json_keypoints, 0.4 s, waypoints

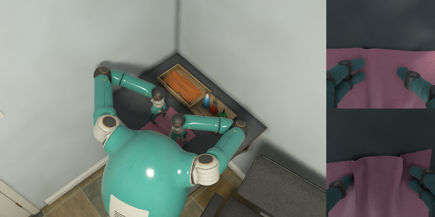R 290 -15 16, -2 1 -100, -88 47 2, 88, tips 0 -53 145, 12 52 147, -12 52 147. L 389 139 33, -2 1 -100, 89 -46 -2, 50, tips 0 34 145, 12 -33 147, -12 -32 147. Base. Camera -445 -296 1550, 50 24 -83, 41 -91 -2
{"right": {"points": [292.4, -15.8, 136.1, 338.0, -39.8, 15.1, 242.7, 10.4, 17.2], "thumb": [0.0, -53.3, 145.3], "index": [11.5, 51.7, 146.6], "middle": [-11.5, 51.5, 146.7]}, "left": {"points": [391.7, 137.6, 153.0, 420.1, 122.8, 32.2, 358.3, 155.0, 33.9], "thumb": [0.0, 34.3, 145.3], "index": [11.5, -32.7, 146.7], "middle": [-11.5, -32.3, 146.8]}, "base": [0.0, 0.0, 0.000]}

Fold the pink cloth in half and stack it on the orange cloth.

{"right": {"points": [296.8, -17.5, 134.1, 358.6, -50.2, 12.2, 229.3, 17.8, 16.0], "thumb": [0.0, -78.1, 143.3], "index": [11.5, 74.2, 145.6], "middle": [-11.5, 76.0, 144.7]}, "left": {"points": [392.1, 137.4, 152.7, 421.3, 122.2, 31.9, 357.7, 155.3, 33.6], "thumb": [0.0, 34.9, 145.4], "index": [11.5, -34.4, 146.9], "middle": [-11.5, -33.6, 147.0]}, "base": [0.0, -0.1, 0.000]}
